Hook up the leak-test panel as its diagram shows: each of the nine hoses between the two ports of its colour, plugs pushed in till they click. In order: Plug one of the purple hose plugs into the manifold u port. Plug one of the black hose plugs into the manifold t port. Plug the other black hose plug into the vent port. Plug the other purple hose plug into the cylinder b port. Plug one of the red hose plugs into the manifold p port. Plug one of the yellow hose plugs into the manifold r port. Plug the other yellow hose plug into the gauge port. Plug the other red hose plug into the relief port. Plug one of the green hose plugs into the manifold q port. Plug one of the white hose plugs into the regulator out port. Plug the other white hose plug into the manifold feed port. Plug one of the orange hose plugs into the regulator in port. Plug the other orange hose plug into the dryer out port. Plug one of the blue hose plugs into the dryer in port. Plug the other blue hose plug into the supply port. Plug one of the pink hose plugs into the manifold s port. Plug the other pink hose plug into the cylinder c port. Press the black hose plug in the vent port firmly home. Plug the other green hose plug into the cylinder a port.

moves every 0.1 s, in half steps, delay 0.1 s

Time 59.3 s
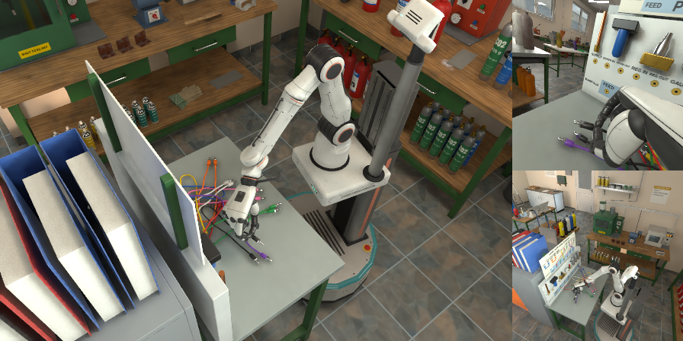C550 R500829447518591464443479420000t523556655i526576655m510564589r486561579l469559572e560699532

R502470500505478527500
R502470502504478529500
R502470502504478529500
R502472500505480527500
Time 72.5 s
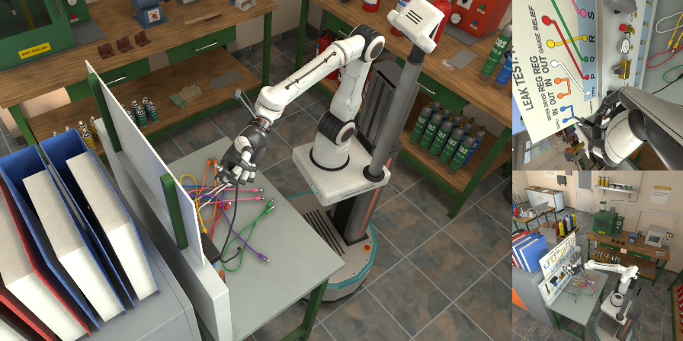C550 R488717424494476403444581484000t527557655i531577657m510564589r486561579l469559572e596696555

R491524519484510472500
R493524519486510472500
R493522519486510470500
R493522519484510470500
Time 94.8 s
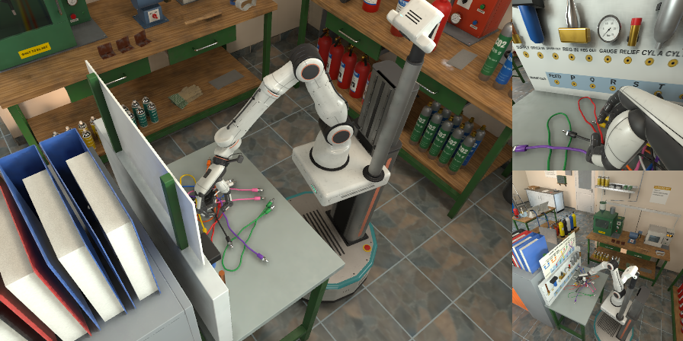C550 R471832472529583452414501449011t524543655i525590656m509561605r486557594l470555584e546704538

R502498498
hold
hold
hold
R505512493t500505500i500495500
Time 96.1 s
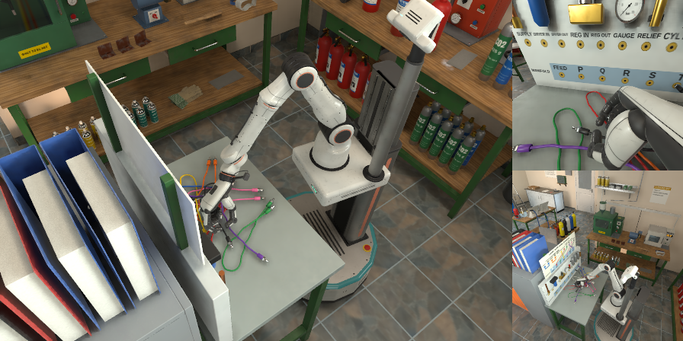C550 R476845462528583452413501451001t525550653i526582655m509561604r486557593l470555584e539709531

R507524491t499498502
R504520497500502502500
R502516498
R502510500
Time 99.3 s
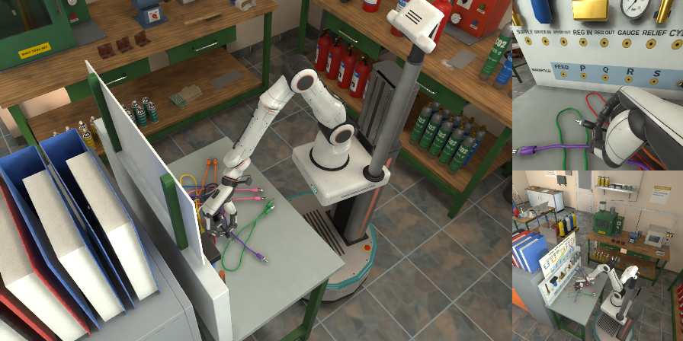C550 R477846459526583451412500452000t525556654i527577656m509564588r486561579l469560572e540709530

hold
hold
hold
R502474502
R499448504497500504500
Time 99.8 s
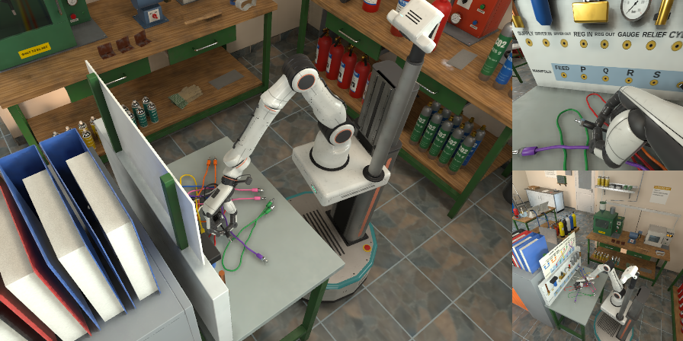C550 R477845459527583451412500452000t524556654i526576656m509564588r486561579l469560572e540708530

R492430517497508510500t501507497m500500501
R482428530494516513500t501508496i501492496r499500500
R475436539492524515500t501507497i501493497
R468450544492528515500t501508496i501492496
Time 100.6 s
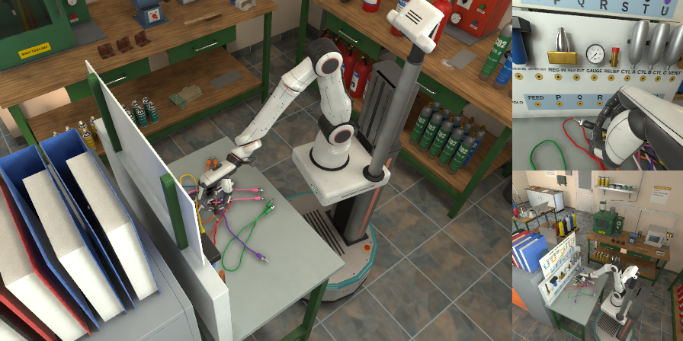C550 R466822471496581442404480479000t524556654i526576656m510564589r485561579l469560572e561698539

R467462540500528512500
R469462540500528512500
R470460544501528510500i499487493
R470462544501528508500
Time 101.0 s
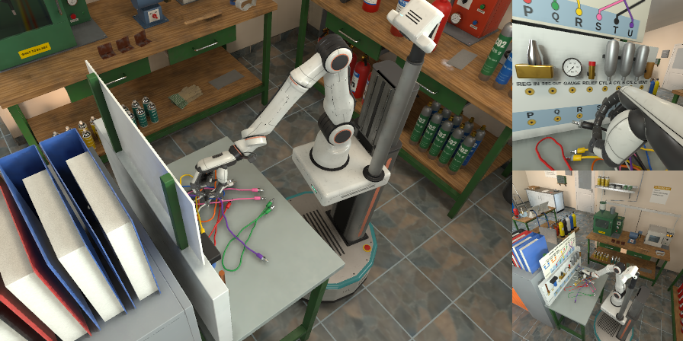C550 R457813480475579444404471501000t526557654i530575656m509564589r485561579l469560572e568697541

R470466546501530508500t501514493
R469468548501530506500
R467472550502530502500
R465476550500530500500
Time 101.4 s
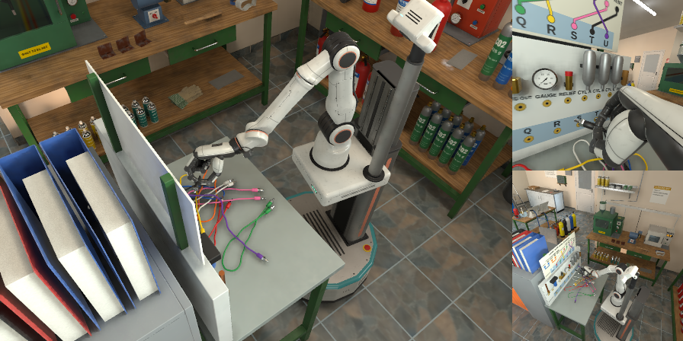C550 R449805490460577451408466521000t524557654i526575656m510564589r485561579l469560572e574696543

R463482552500530498500
R465486552501528496500
R463490550499528496500
R461496549497528494500
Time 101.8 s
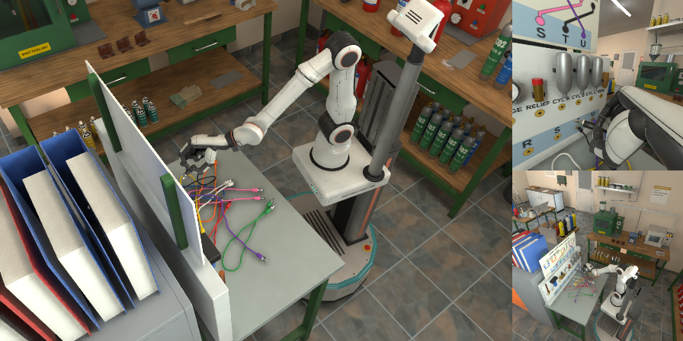C550 R441801502452578460414468540000t524557654i526575656m510564589r485561579l469560572e574695543

R459502549497528492500
R460504547495528489500
R460506545493526489500
R458506547491524489500
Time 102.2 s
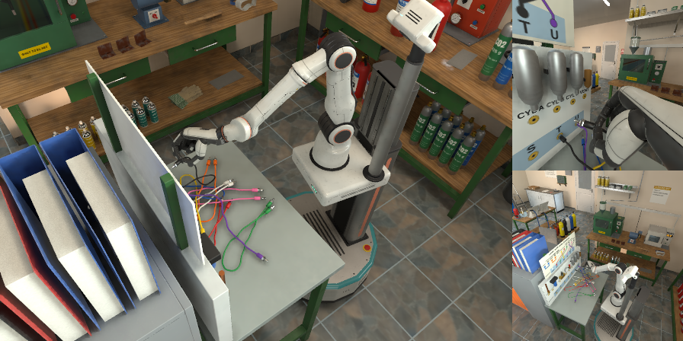C550 R432801513450580466422475558000t524557654i527575656m510564589r485561579l469560572e570696542

R458506547489524489500
R458504547487524488500
R456506547487524490500
R451506548487522492500
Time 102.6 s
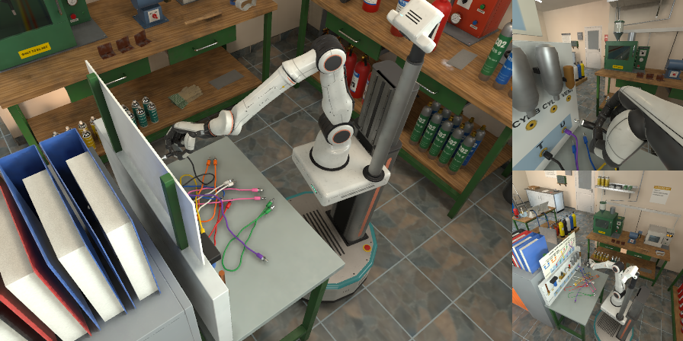C550 R422802523451581468433488573000t524557654i527575656m510564589r485561579l469560572e562698541

R439508547487520494500
R432508540488516496500
R435508518494510499500
R444504493
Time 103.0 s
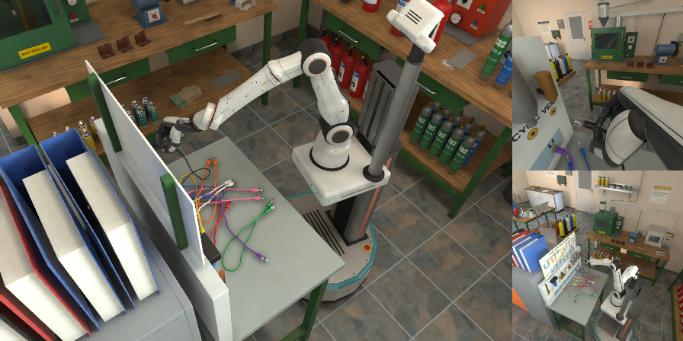C550 R409805532451580466443500582000t524557654i527575656m510564589r485561579l469560572e550702541

R454502478
R461502473
R465502473
R471502476t502513493i502488493
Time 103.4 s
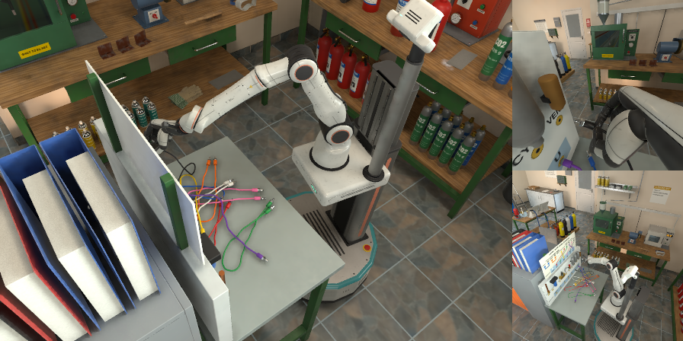C550 R398806529450580467445500583000t524557654i527575656m510564589r485561579l469560572e540707539

R483500488t503514492i503486492
hold
Rt502513494i502488494m500500499
Rt501508496i501492496
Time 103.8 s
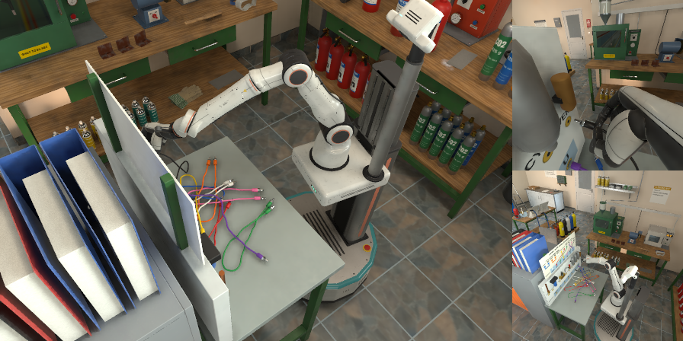C550 R393807526450580467445500583000t524557654i526575656m510564589r485561579l469560572e537709538

Rt501506497i501494497
hold
hold
R498500500500498498500t501507497
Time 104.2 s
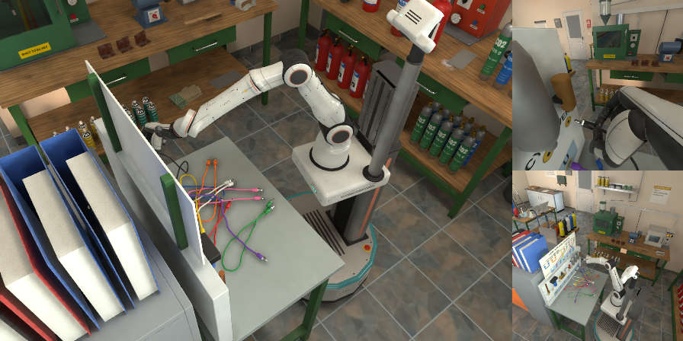C550 R393807526450580467445500583000t524556655i526575657m510564588r485561579l469560572e537709538

R494500499503496496500
R490502499507492493500
R490500499507490491500
R490502499507492491500
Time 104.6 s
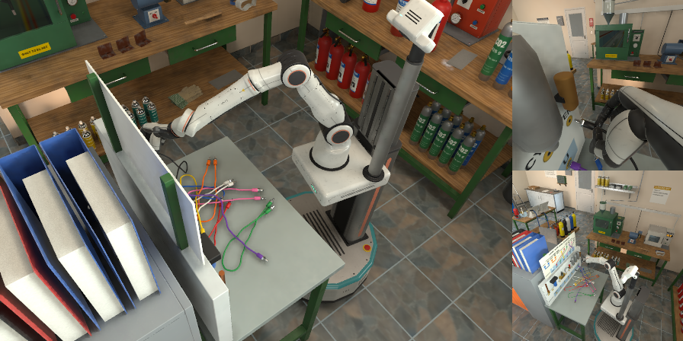C550 R392808525453582467442500582000t524556655i526575657m510564588r485561579l469560572e535710538

R492500499505492493500
R492500499505494495500
R492500499502496498500t501508496i501493496m500500501
R494498497t501507497
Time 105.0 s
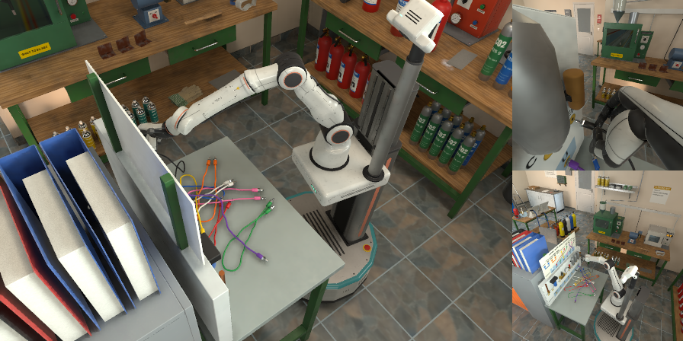C550 R390809525460586469438500578000t524556655i526575657m510564588r485561579l469560572e532712538

R496496497i501494497
R497494496500500500500
R497496494
hold
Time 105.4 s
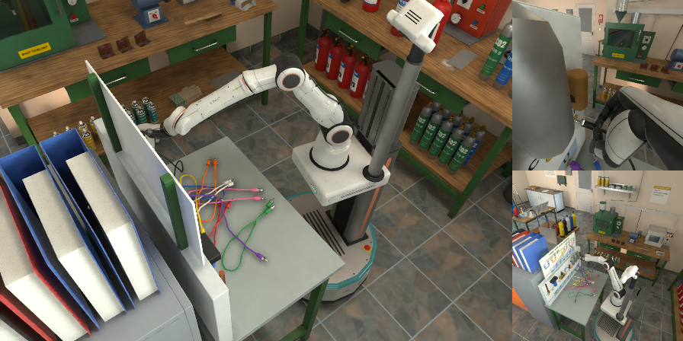C550 R388809524461586468437500577000t524556655i526576657m510564589r485561579l469560572e531713537

Rt501508496i501493496
Rt502509495i502491495
Rt502511494i502490494
Rt502512494i502489494
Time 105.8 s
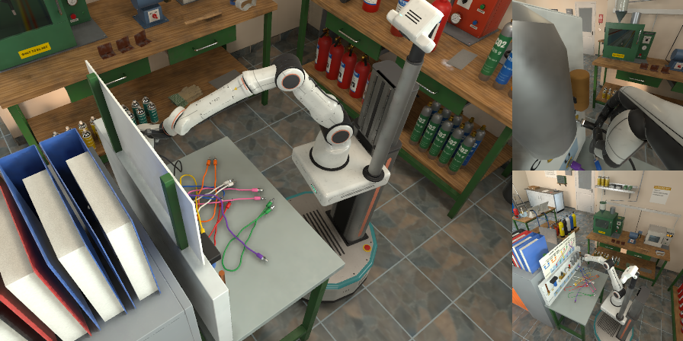C550 R388809524461587469437500578000t524556655i526575657m510564589r485561579l469560572e531713537

Rt502514493i502487493
Rt503515492i503486492
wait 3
R502494498497502506500t503517491i503484491
R504492497492504511500t503520488i504481488
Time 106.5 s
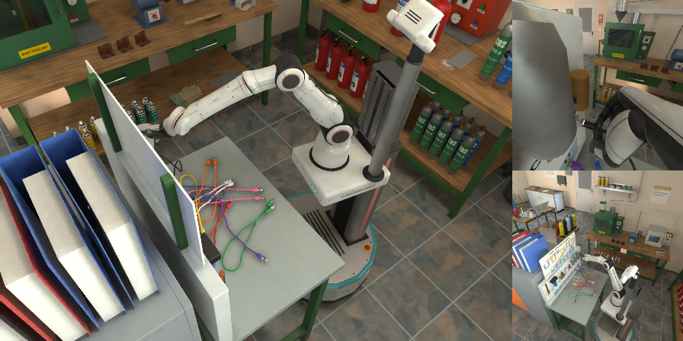C550 R388809524461586468437500578000t524557654i527575656m510564589r485561579l469560572e531713537

R505490493490506513500
R505488491490506513500t503521488i503481488
R503488490490504513500
R504490488491504511500
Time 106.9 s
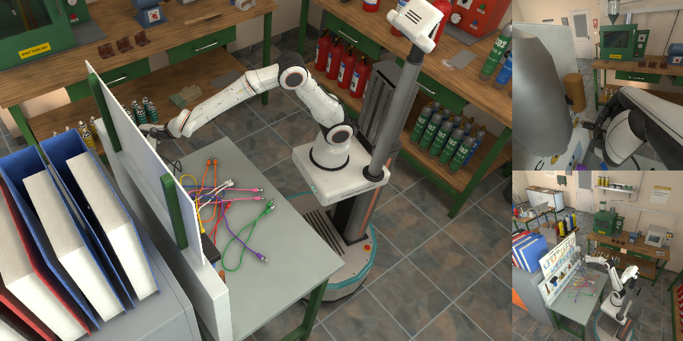C550 R389807523452580465440499580000t524558654i527574656m510564589r485561579l469560572e533712537

R501492490493502507500
hold
R499494496
hold
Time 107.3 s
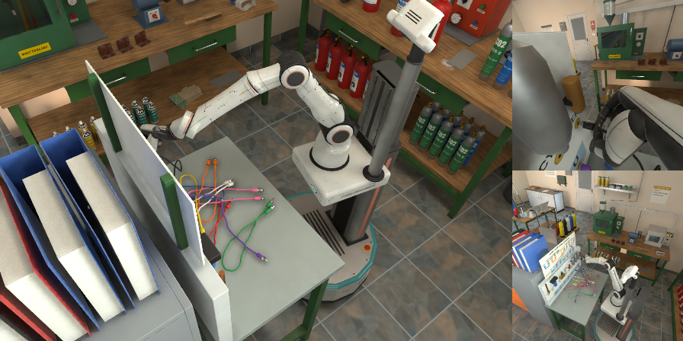C550 R389806522448577462442500581000t524558654i527574656m510564589r485561579l469560572e534711537

hold
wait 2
R499496496499500504500
R497498496497500504500
R495498493497498504500
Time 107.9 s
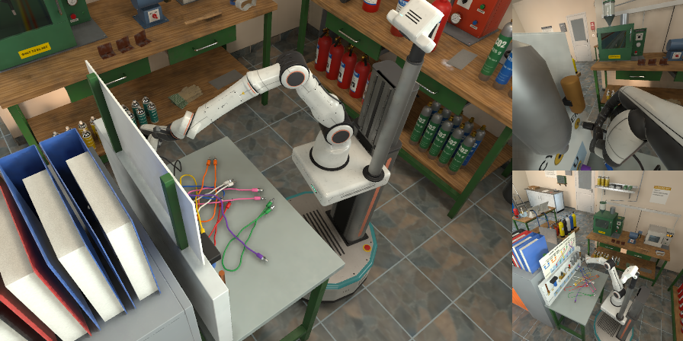C550 R389806522447576462442500581000t524558654i527574656m510564589r485561579l469560572e534711537

R497498496497500504500
R497496494497500504500
R495494491
R491494489
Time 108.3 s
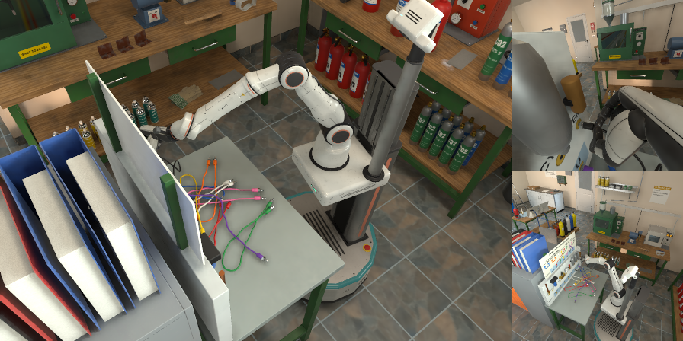C550 R388807521446575461442500581000t524558654i527574656m510564589r485561579l469560572e534711537

R490494487
R490494485
R488494482
R486494482
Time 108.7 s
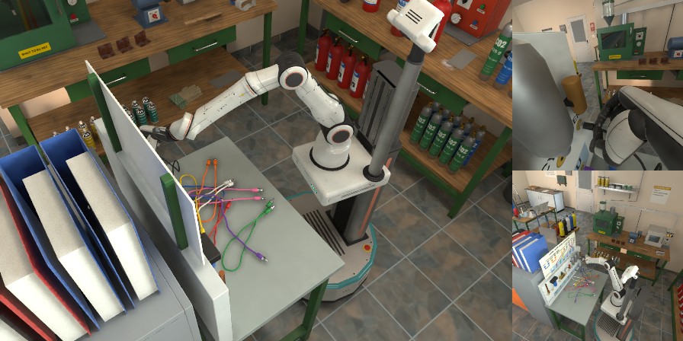C550 R387807521446575461442500581000t524558654i527574655m510564589r485561579l469560572e533712537

R488498484
hold
R490494485
R495494489
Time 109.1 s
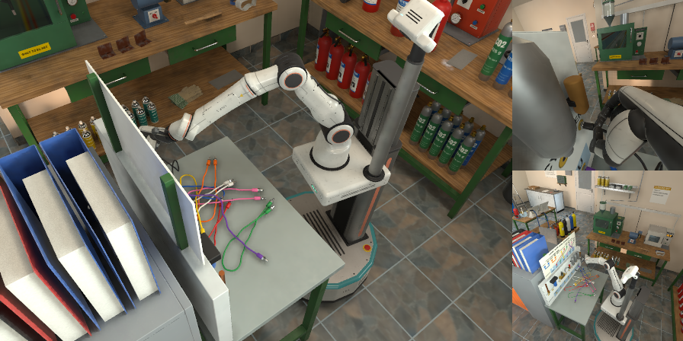C550 R386807521446575461442500581000t524558653i527574655m510564589r485561579l469560572e532712537

R499494494
R502496498
R506496501
hold
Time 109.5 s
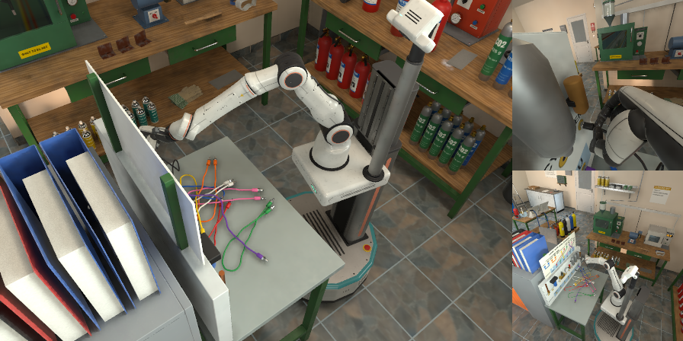C550 R386807521446574461442500581000t524558654i527574656m510564589r485561579l469560572e533712537

hold
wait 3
Rt503517490i503484490m500499501r500500501l501499501
Rt502505495i501496495m499498507r500498506l502497504
Rt500491499i498510499m499499508r501497512l501498507
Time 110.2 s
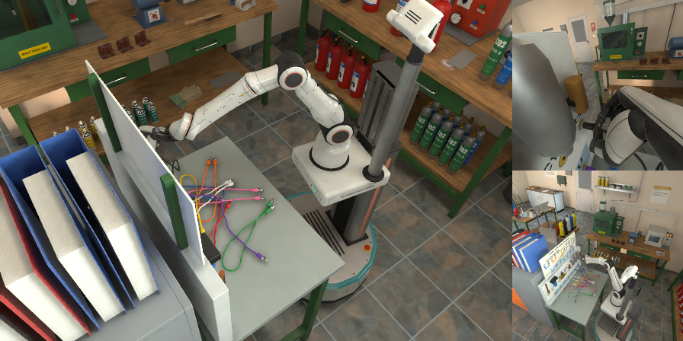C550 R387807521446575461441500581000t524558654i527575656m510564589r485561579l469560572e533712537

Rt500486501i498515501m500499509r500499508l501498507
R506496503t500486501i498514501m500500505r500499504
Ri499507501m500500503r500500503l500500502
Rt500498500m500500503l500500502
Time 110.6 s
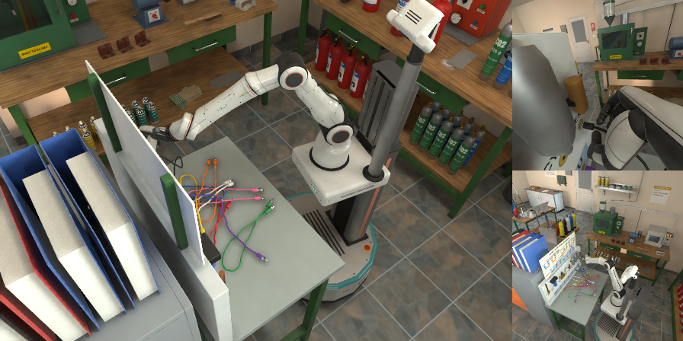C550 R387806521446574461442500581009t524545654i525589656m509562600r486558589l470556580e533711537

Ri500499500m500500503r500500503l500500502
R507488505m500500503r500499502l500500502
R520472515m500500503l501500502
R539458527
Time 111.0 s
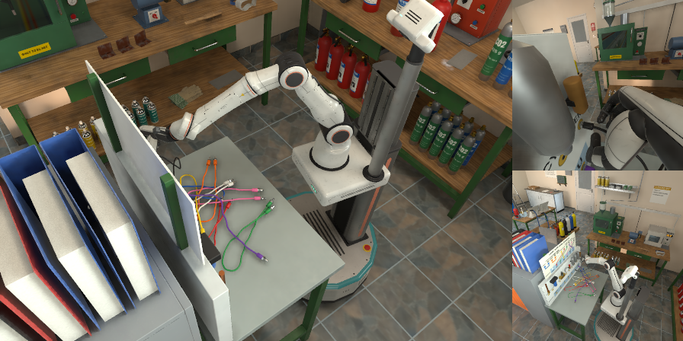C550 R387806521446574461441500581012t524543654i525591657m509562603r486558593l469556582e534711537

R554454537m500500502l501499501
R567460543l500499501
R583468545504500499500
R588484524508496499500
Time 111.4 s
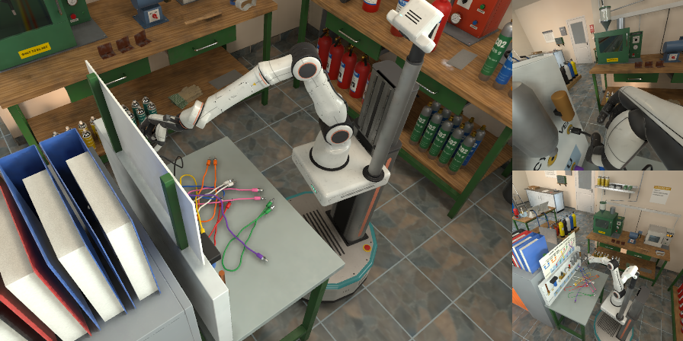C550 R398796528445574461442500581012t524543654i525590657m509562605r486557594l470556584e546704541

R586500487514490500500
R576516459518484500500
R563522450518480502500
R555524449518478502500
